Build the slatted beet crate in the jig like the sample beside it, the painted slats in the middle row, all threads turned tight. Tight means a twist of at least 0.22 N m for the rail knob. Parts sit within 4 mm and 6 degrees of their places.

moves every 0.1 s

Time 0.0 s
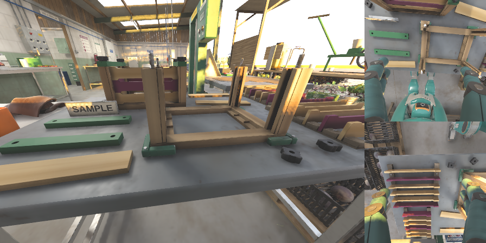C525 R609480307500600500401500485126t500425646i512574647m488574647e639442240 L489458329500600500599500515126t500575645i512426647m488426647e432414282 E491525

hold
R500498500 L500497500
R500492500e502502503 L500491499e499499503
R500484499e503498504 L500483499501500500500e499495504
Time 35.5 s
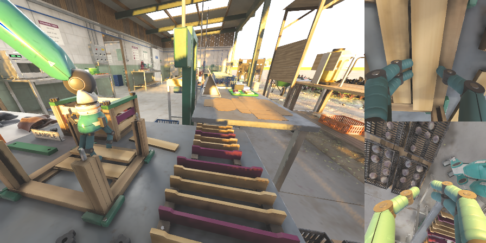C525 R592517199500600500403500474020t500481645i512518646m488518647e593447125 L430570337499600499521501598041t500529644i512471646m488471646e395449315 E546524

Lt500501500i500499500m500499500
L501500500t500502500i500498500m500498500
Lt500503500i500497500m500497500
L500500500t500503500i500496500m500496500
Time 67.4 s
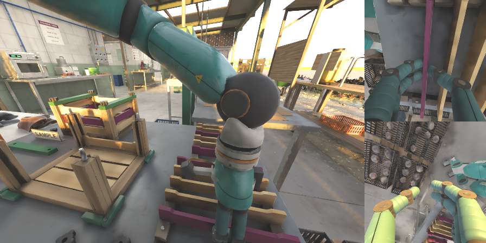C525 R592517199500600500403500474020t500481645i512518646m488518647e593447125 L521569280498599489521511597002t500510645i512491646m488491646e474477333 E546524

Lt500471482
Lm500523488
hold
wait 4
L500488500e500489501
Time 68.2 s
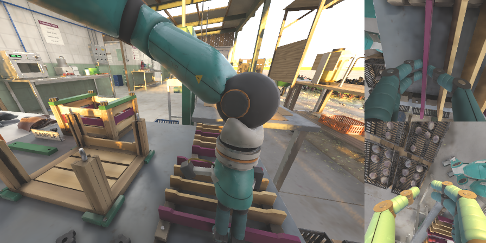C525 R592517199500600500403500474020t500481645i512518646m488518647e593447125 L521569280497599489521511597001t500509644i512491646m488491646e474477333 E546524

L500474500e498480502
L500463500e495475503
L499457500e493472502
L499451500e491468501
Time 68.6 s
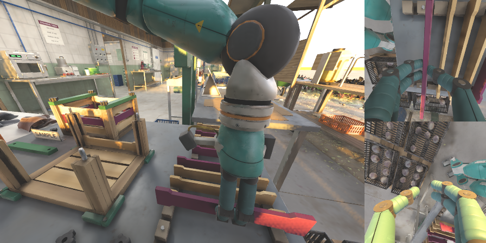C525 R592516199500600500403500474020t500481645i512518646m488518647e593447125 L521552281498599489521511597001t500509644i512491646m488491646e472466334 E546524

L499446501500500500500e488466500
L494446505e482466500
L489448511
L482455520
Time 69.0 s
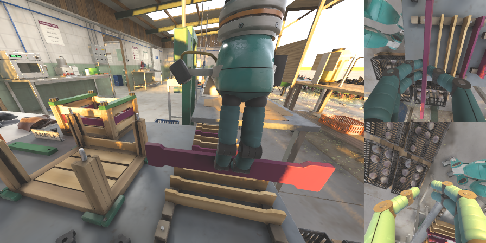C525 R592517199500600500403500474020t500481645i512518646m488518647e593447125 L517528284498599489521511597001t500509644i512491646m488491646e463451334 E546524

L474463527
L468474533
L466484536
L470493532
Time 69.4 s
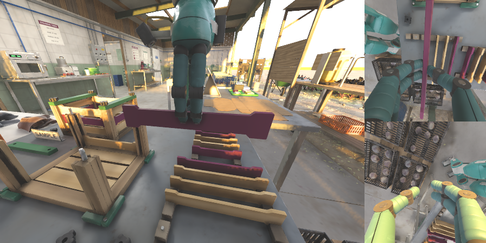C525 R592517199500600500403500474020t500481645i512518646m488518647e594447125 L504518299498599489521511597001t500509644i512491646m488491646e440446333 E546524

L474498527
L471500529
L464500535
L459500537
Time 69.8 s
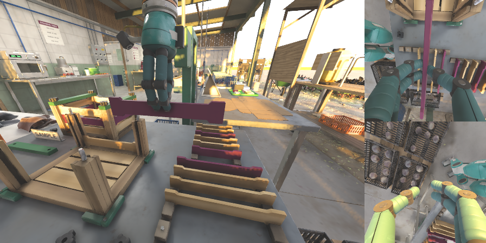C525 R592517199500600500403500474020t500481645i512518646m488518647e593447125 L490518313498599489521511597001t500509644i512491646m488491646e420446329 E546524

L457500535
L456500533
L455500532
L453500530
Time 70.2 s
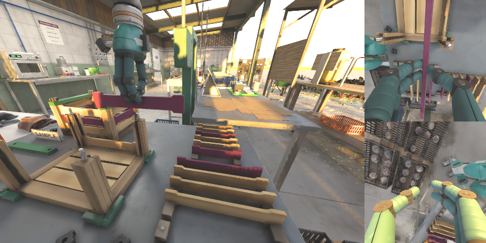C525 R592517199500600500403500474020t500481645i512518646m488518647e593447125 L470518328498599489521511597001t500509644i512491646m488491646e402445318 E546524

L452500528
L452500526e472499473
L451501525e476501475
L451500525e480500476
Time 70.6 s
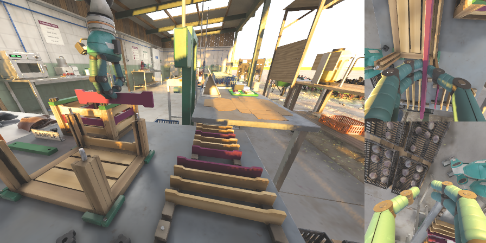C525 R592517199500600500403500474020t500481645i512518646m488518647e593447125 L449518339498599489521511597001t500509644i512491646m488491646e390444307 E546524

L452502524e485499480
L460509520
L471515515501500500500
L485512508
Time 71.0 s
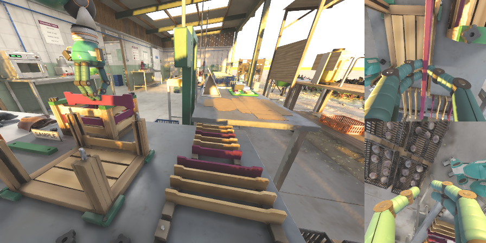C525 R592516199500600500403500474020t500481645i512518646m488518647e594447125 L433522347498599489521511597001t500509644i512491646m488491646e385443301 E546524

hold
L500500500
hold
hold
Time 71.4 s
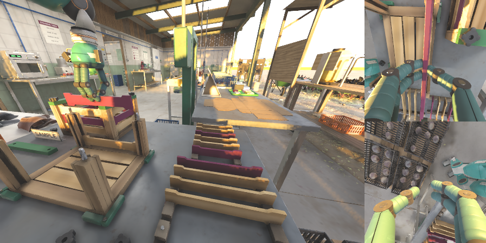C525 R592516199500600500403500474020t500481645i512518646m488518647e593447125 L433523348498599490521510597001t500509644i512491646m488491646e385443300 E546524

L502505499500500502500t500473484i500525486
L504510498500499503500
L504513499501499504500
L502514500501500504500
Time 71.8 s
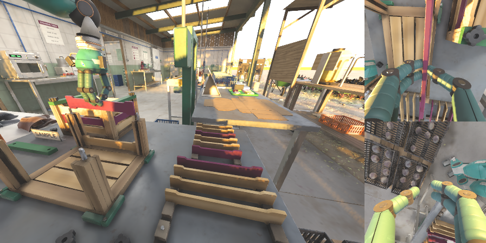C525 R592516199500600500403500474020t500481645i512518646m488518647e593447125 L434527347493599491520511597001t500510644i512491646m488491646e387443303 E546524

L500512500
L500509500
L502508500
L505507500500501500500
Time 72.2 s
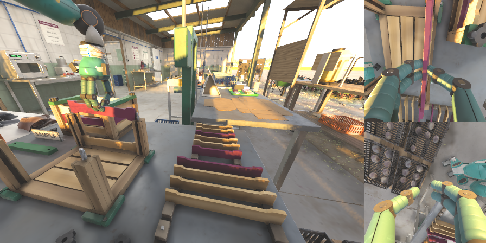C525 R592516199500600500403500474020t500481645i512518646m488518647e594447125 L434531347492599491520511597001t500510644i512491646m488491646e389444305 E546524

L504507500
L503506500500501499500
L502504498500499499500
L502503497500497498500
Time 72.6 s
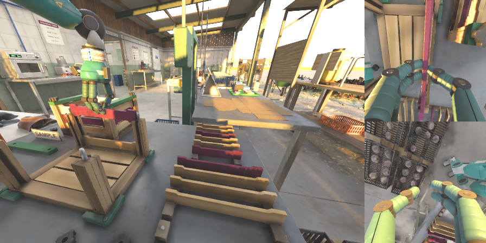C525 R592516199500600500403500474020t500481645i512518646m488518647e594447125 L434534347493599491519511598001t500510644i512491646m488491646e389444306 E546524

L500507498500499496500
L499514500499501495500
L500523501
L501530500
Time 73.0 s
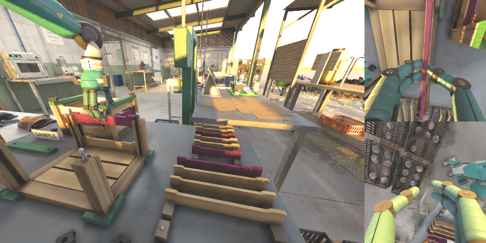C525 R592516199500600500403500474020t500481645i512518646m488518647e594447125 L433541347497599490520511597001t500510644i512491646m488491646e390444307 E546524

L501532500
L501530500t500479489i500520490m500518491
L501523500t500493497i500507497m500506498
L501516500t500501500i500499500m500499500
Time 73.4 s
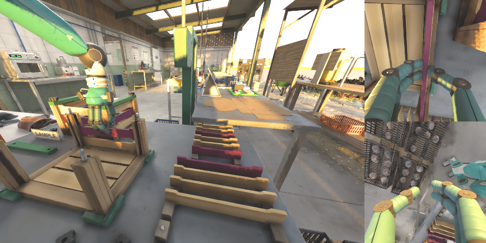C525 R592516199500600500403500474020t500481645i512518646m488518647e594447125 L433553347498599489520511597003t500511645i512491647m488490646e394446312 E546524

L501508500t500502500i500498500m500498500
L501502500t500502500i500497500m500497500
Lt500503500i500496500m500496500
Lt500505500i500494500m500495500
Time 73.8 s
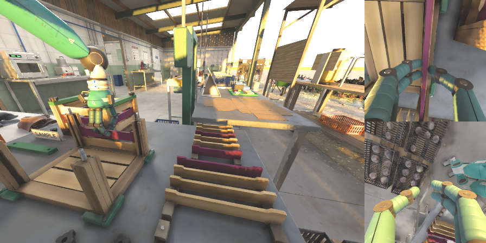C525 R592516199500600500403500474020t500481645i512518646m488518647e593447125 L434554347497599490520511597010t500514645i512487647m488487646e395447313 E546524

hold
Li500497500
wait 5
Lt500501501
hold
hold
hold
hold
